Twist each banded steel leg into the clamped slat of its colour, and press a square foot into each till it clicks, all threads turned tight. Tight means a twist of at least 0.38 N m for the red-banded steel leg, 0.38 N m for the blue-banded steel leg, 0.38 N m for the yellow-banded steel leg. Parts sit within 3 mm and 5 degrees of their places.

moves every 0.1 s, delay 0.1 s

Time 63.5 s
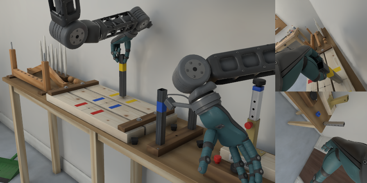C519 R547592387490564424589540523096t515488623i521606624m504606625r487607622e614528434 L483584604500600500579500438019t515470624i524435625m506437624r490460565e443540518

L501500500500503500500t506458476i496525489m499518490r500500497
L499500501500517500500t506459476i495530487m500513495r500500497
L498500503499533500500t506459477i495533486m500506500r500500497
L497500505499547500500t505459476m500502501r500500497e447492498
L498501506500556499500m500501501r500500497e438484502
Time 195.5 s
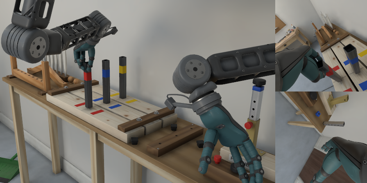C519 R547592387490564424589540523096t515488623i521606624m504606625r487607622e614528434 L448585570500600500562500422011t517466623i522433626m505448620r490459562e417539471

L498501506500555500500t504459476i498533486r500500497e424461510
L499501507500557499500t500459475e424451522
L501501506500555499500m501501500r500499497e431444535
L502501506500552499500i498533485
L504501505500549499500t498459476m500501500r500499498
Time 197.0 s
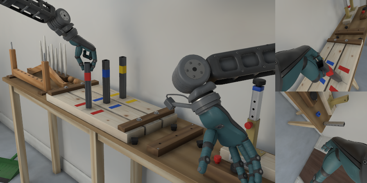C519 R547592387490564424589540523096t515488623i521606624m504606625r487607622e614528434 L449585574500600500400500497010t515466623i526434626m506449621r490457556e376497513

L507501497499554500500
L507500495499556499500
L505500495499549499500t501466482i494526489m500501499
L503500496499516500500t500486495i498510497m500500499
L501500497499479501500t500501500i501499500m500499500
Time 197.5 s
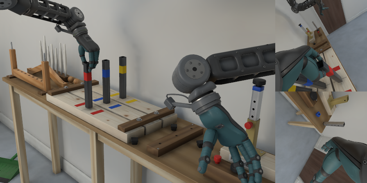C519 R547592387490564424589540523096t515488623i521606624m504606625r487607622e614528434 L450585574500600500424500565010t515467623i524433626m506449621r490457556e388508523

L499501498500455500500t500503500i502497500m500497501e474479478
L497501499500446500500t501504500i501494500m500495501
L496500499500450500500t502514500i499486499m500479502r500501504
L497500499500458500500t503515501i499489499m501475502r500501505
L497500499501462500500t503515501i498495500m501478502r500501506
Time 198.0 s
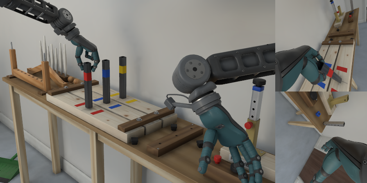C519 R547592387490564424589540523096t515488623i521606624m504606625r487607622e614528434 L450585573499600499401499487039t515480623i525422625m506430623r490458559e375496513

L497500500501465500500t501505501i499502500m500493502r500501506
L498500499500470499500t499499500m500501501r500501505e493488492
L500499499500473499500e496503484
L500500498500473500500t499497500m500502500e498515475
L500500498500471500500r500500501
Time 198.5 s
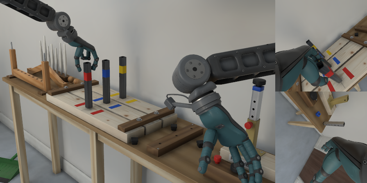C519 R547592387490564424589540523096t515488623i521606624m504606625r487607622e614528434 L449585573500600499423499436045t515483624i524424625m506424625r490459565e372493505

L500500499500465500500i499501500e511545451
L498500499500458500500
L498501497500454501500
L499500498501452501500
L501500498501450501500e564557460
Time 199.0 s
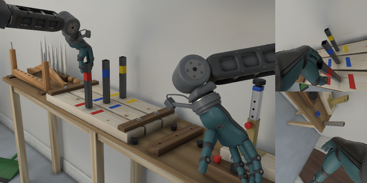C519 R547592387490564424589540523096t515488623i521606624m504606625r487607622e614528434 L447585572501600500489500401043t515482624i523425625m506424625r490459566e388521477

L503500498500446501500t501490499i500505499m500505499r500500499
L504499498500444501500t500495500i500506500m500506500r500501500e578545488
L506499498500449501500t500489500i500511500m500511500e572534500
L505499498499459501500t499491501i500510501m500511501r500500501e552521511
L504499499499476501500t500491500i500510500m500511500e525510512
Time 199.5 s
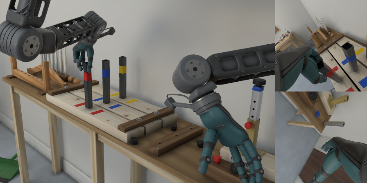C519 R547592387490564424589540523096t515488623i521606624m504606625r487607622e614528434 L447585570501600500574500432023t515472624i524433626m506434625r490460566e423542471

Lt500497500i500499500m500505500e507503507
Lt501491497i499508498m500504498r500500499
Lt504473489i497517494m499510495r500500497
Lt506459478i496527489m499518490
Lt507457475i496530487m499518490r500500497
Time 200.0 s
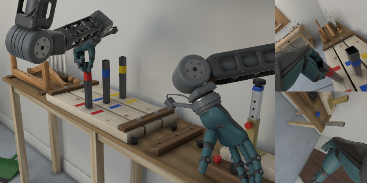C519 R547592387490564424589540523096t515488623i521606624m504606625r487607622e614528434 L448585570500600500578500438012t515466623i524433626m506446622r490460564e425542473

Lt507457475i495533486m499512494r500500497
L502499502t507458476m499509496
Lt507461478i497530487m500507497r500500497
Lt506466483i495527490m502497502r500500497
Lt504473488i495523492m501493504
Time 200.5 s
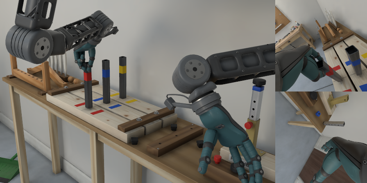C519 R547592387490564424589540523096t515488623i521606624m504606625r487607622e614528434 L448585569500600500578500438008t515465623i525433626m505452620r490460560e425542473

Lt503479492i497520494m501491505r500499497
L500500504500511499500t505466482i496532487m500498502
L499500504500527499500t506459475i495536484m500504498
L499501505500542499500t507455473i494538483m500509496r500499499
L499501507500553499500e428465506
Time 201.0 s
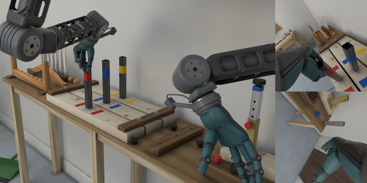C519 R547592387490564424589540523096t515488623i521606624m504606625r487607622e614528434 L448585570500600499553500415009t516466623i523433627m505450621r490459557e413537471

L500501507500557499500t505455472i495538482m500505498r500499499e422453518
L501501506500556499500r500499499e428446531
L502502506500553498500e437440544
L504502505500551498500m500503499e448435557
L505501504500549499500
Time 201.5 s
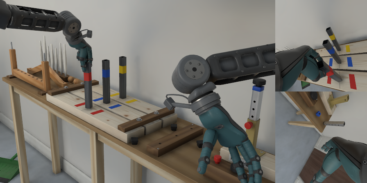C519 R547592387490564424589541523096t515488623i521606624m504606625r487607622e614528434 L448585572500600500458499409009t516466624i524434627m506451621r490457556e377509489

L505501503500541499500
L504501502500533499500
L504501502500528499500
L504501502500526499500t505453471m500502499
L504501501500527500500
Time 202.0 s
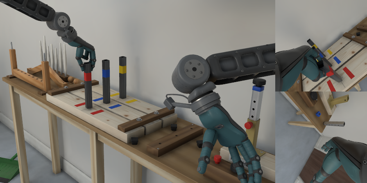C519 R547592387490564424589540523096t515488623i521606624m504606625r487607622e614528434 L448585573499600500414499449009t516466624i524434627m506451622r490457556e372489510

L505501501500531500500
L505501500499534499500
L506501499499536499500m500501500
L507501499500543499500
L507501497500553499500
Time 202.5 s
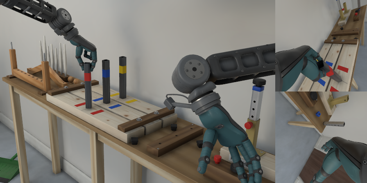C519 R547592387490564424589540523096t515488623i521606624m504606625r487607622e614528434 L449585574499600500400499509009t516466624i524434627m506451622r490457556e378499515

L507501496499556499500
L507501496499552500500t504456475i495532486m500501500
L504501496499524500500t501478492i498517495
L502501497499486500500t500501500i500499500m500499500
L500501498500459500500t500502500i500498500m500497500e476482479
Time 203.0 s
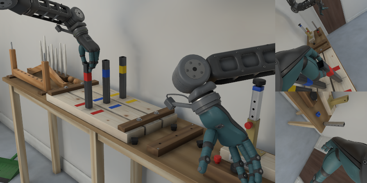C519 R547592387490564424589540523096t515488623i521606624m504606625r487607622e614528434 L451585574499600500418499557010t515468624i525434627m506451623r490457556e386507522

L498502499500447500500t501504500i499495500m500495500
L496501499500449500500t502510500i499488499m500481502r500501503
L496500499500457500500t502516500i499484498m500474502r500502506
L497500499500462500500t502515499i499490498m500472500r500502508
L498500500501465500500t500508500i500500499m501488501r500502506
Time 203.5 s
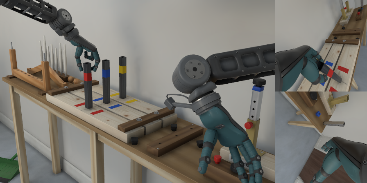C519 R547592387490564424589540523096t515488623i521606624m504606625r487607622e614528434 L449585573499600499403499476047t516483624i523418625m506425624r490459561e374494512

L498500499501469499500t499500500i500506500m501499501r500501504
L499500499500473499500t499497501r500500503e495498487
L500500499500474499500t499496500e498514477
L500501498500472500500t500498500
L499500498500466500500m500501500e508539456
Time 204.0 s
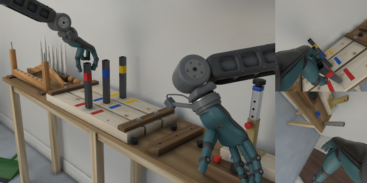C519 R547592387490564424589540523096t515488623i521606624m504606625r487607622e614528434 L449585573500600499428500430044t515483624i523424625m507424625r490460566e372495503

L499500499500460501500
L498501498500456501500
L499500498500453501500
L500500498500451501500t500497500i500503500m500502500
L502500497500447501500t500493499m500503499r500500499
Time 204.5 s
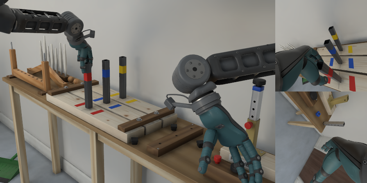C519 R547592387490564424589540523096t515488623i521606624m504606625r487607622e614528434 L447585572501600499502499400042t515482624i523425625m507425625r490460566e393525475

L504499497500444501500t500498500i500502500m500502500r500501500e578547482
L505499498500447501500t500489500i500511500m500512500r500501500e573536497
L506499499500454501500e559525509
L505499499500471501500t500490500i500511500m500512500e533514512
L504499500500489501500t500497500i501500500m499500500r500499500
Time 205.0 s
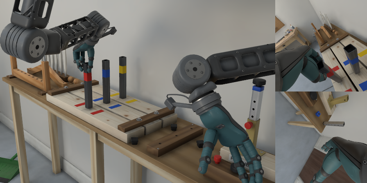C519 R547592387490564424589540523096t515488623i521606624m504606625r487607622e614528434 L448585570501600500577500437022t515471624i524434626m507435626r490460566e424542473

Lt502487496i499508497m499508496r500499499
Lt504469486i497517493m499516491r500500497
Lt507456475i496527489m499523488r500500497
Li496528488m500516492r500500497
L501499503500507500500t506458476i494531487m499510497r500500497
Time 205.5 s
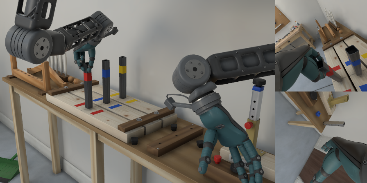C519 R547592387490564424589540523096t515488623i521606624m504606625r487607622e614528434 L448585569500600500579500438008t516466623i528434625m506452618r490460563e425542473

L501500505500522499500t505458475i491532486m499500502r500500497
L500500505500538499500r500500497
L498501506500551500500t505458474i496534485m500498502r500499497e432467504
L499501507500557499500e423456516
L500501507500556499500e427448528
